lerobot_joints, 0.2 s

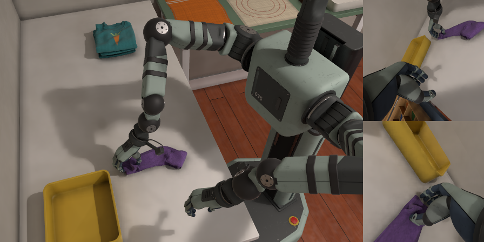R joints 111 23 49 98 50 19 -10, 563 -148 23, -4 0 -100, 99 -13 -4, 44, tips 12 11 105, 17 67 105, 4 68 105, -11 68 103. L joints 141 44 36 122 28 -2 -56, 474 154 137, 1 0 -100, -77 64 -1, 31, tips 12 -18 104, 18 -61 105, 3 -61 106, -11 -61 102. Torso joints 670. Base. Camera 739 476 1001, -34 -55 -76, -85 53 0
{"right_j1.pos": 111.4, "right_j2.pos": 22.8, "right_j3.pos": 49.1, "right_j4.pos": 98.2, "right_j5.pos": 49.8, "right_j6.pos": 19.1, "right_j7.pos": -10.0, "right_grip.pos": 55, "right_thumb_x.pos": 12.5, "right_thumb_y.pos": 11.0, "right_thumb_z.pos": 104.6, "right_index_x.pos": 17.5, "right_index_y.pos": 67.4, "right_index_z.pos": 105.4, "right_middle_x.pos": 3.8, "right_middle_y.pos": 68.1, "right_middle_z.pos": 104.8, "right_ring_x.pos": -10.6, "right_ring_y.pos": 67.6, "right_ring_z.pos": 102.5, "left_j1.pos": 140.9, "left_j2.pos": 43.8, "left_j3.pos": 36.3, "left_j4.pos": 122.2, "left_j5.pos": 27.5, "left_j6.pos": -1.7, "left_j7.pos": -55.7, "left_grip.pos": 39, "left_thumb_x.pos": 12.4, "left_thumb_y.pos": -17.6, "left_thumb_z.pos": 104.5, "left_index_x.pos": 17.6, "left_index_y.pos": -61.5, "left_index_z.pos": 104.9, "left_middle_x.pos": 3.3, "left_middle_y.pos": -61.4, "left_middle_z.pos": 105.5, "left_ring_x.pos": -10.6, "left_ring_y.pos": -61.3, "left_ring_z.pos": 102.4, "t1.pos": 670.0, "forward.pos": 0.0, "left.pos": 0.0, "turn_left.pos": 0.0}

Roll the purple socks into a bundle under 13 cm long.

{"right_j1.pos": 110.3, "right_j2.pos": 22.6, "right_j3.pos": 48.6, "right_j4.pos": 97.7, "right_j5.pos": 48.9, "right_j6.pos": 20.0, "right_j7.pos": -10.3, "right_grip.pos": 55, "right_thumb_x.pos": 12.5, "right_thumb_y.pos": 11.1, "right_thumb_z.pos": 104.7, "right_index_x.pos": 17.5, "right_index_y.pos": 67.5, "right_index_z.pos": 105.4, "right_middle_x.pos": 3.8, "right_middle_y.pos": 68.2, "right_middle_z.pos": 104.8, "right_ring_x.pos": -10.2, "right_ring_y.pos": 67.2, "right_ring_z.pos": 101.9, "left_j1.pos": 140.9, "left_j2.pos": 43.8, "left_j3.pos": 36.3, "left_j4.pos": 122.2, "left_j5.pos": 27.5, "left_j6.pos": -1.7, "left_j7.pos": -55.7, "left_grip.pos": 39, "left_thumb_x.pos": 12.4, "left_thumb_y.pos": -17.2, "left_thumb_z.pos": 104.5, "left_index_x.pos": 17.8, "left_index_y.pos": -61.9, "left_index_z.pos": 105.1, "left_middle_x.pos": 3.2, "left_middle_y.pos": -61.4, "left_middle_z.pos": 104.7, "left_ring_x.pos": -10.6, "left_ring_y.pos": -60.6, "left_ring_z.pos": 102.3, "t1.pos": 670.0, "forward.pos": 0.0, "left.pos": -0.1, "turn_left.pos": 0.0}
